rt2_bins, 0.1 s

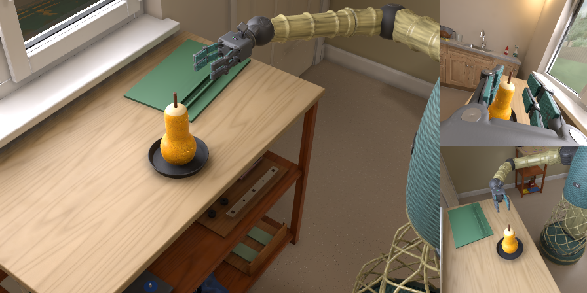R 769 -75 259, 32 95 0, 95 -32 0, 50. Camera 231 1165 1195, 28 -68 -67, -93 -38 0

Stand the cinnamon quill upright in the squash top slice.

0 128 128 128 128 128 128 141
